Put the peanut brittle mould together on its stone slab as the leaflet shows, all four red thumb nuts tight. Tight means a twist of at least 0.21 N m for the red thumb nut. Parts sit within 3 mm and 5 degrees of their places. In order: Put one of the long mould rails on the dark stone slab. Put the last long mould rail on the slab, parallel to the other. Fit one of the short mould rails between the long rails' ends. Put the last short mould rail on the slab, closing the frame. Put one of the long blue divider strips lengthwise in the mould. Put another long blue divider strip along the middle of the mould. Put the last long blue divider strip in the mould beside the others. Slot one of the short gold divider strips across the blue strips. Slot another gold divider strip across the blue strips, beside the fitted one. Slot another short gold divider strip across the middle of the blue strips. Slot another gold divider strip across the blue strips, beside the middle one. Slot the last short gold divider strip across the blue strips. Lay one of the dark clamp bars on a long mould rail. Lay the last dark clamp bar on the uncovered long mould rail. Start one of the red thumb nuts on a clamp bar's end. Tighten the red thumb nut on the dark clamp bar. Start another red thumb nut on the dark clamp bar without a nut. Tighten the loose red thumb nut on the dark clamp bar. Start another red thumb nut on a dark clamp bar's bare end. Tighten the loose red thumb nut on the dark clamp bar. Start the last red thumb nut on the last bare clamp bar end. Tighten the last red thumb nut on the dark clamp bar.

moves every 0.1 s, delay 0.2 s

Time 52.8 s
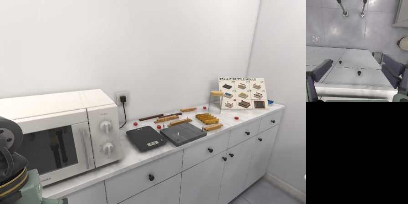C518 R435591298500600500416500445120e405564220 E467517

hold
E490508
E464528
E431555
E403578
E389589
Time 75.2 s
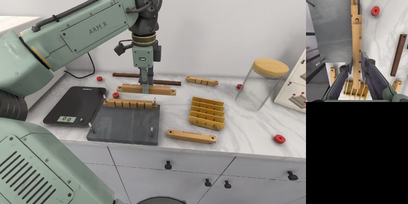C543 R491572343500600501510499599019e429540282 E509543

R473501451e479513454
R474503453499499500500e481515455
R476505458e487509453
R485510473e495499461
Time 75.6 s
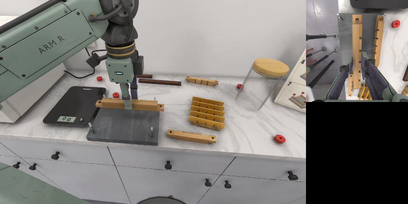C543 R479572323500600502509498600019e420545262 E509543

R494515488e499499479
R499512497
hold
hold
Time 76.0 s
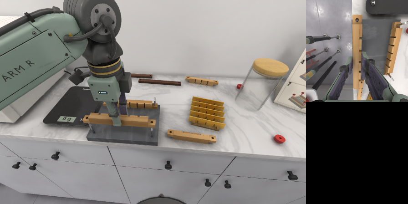C543 R475576315500600500509500600019e418545251 E509543

hold
R499503501499500500500
R499505500498499500500
R500506500
R501507500
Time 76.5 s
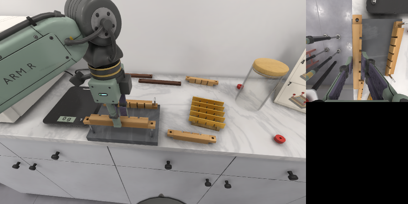C543 R475577316500600499508501600019e418546252 E509543

R500508500
R500508500
R500509500
R500511500
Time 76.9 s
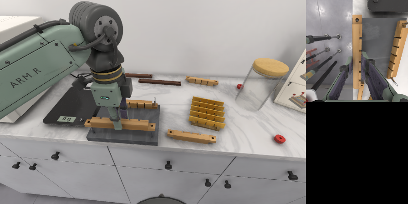C543 R475581316500600499508501600019e418547252 E509543

R500515500e498505497
R500519499e498506497
R500517499e497507498
R500512499500500500500e498506499
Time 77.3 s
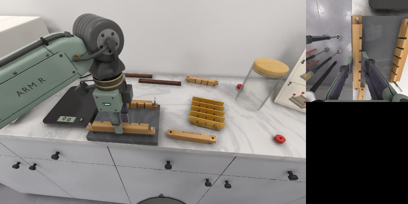C543 R475586315500600499508501600019e417550252 E509543

R500506499e499503499
hold
hold
R500501499500500500515
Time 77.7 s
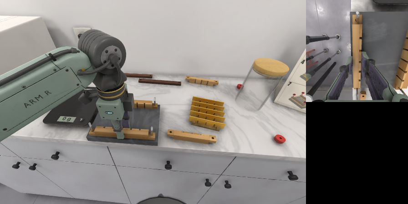C543 R475591315500600499508501600019e416551251 E509543

R500501499500500500513
R500500500
hold
hold
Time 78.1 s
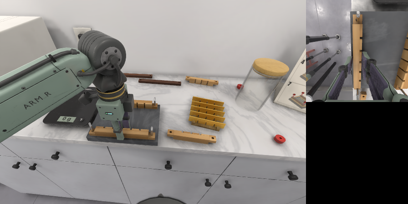C543 R475591315500600499508501600031e416552251 E509543

hold
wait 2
R501491500
R504481500
R516473500e509479511
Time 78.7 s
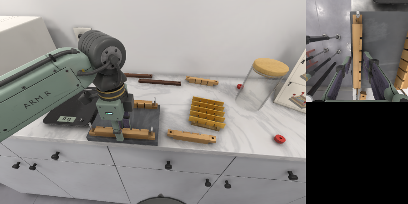C543 R475589315500600499508501600033e416551251 E509543

R530470500500501500500e513471518
R544477501500502500500e514478534
R553488501500503500500e514490549
R557497501500503500500e517498559
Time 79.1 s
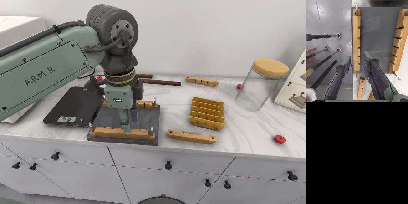C543 R487578315500600499509501600033e421542260 E509543

R558500500500504499500e523491553
R560501499500504499500e529486549
R557503499501503499500e532493551
R551512500501502499500e531508555
